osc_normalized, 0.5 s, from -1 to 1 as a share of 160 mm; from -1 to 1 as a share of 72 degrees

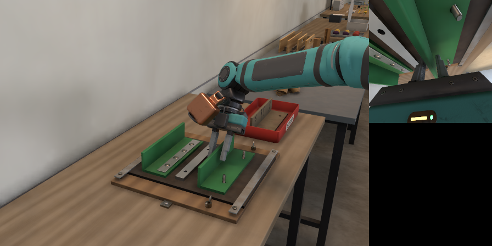R 602 -127 900, -6 53 -85, -99 -11 0, 26. Camera 149 714 1402, 51 -76 -39, -83 -56 1

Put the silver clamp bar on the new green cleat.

[0.251, 0.012, 0.244, -0.007, -0.004, 0.000, 0.24]
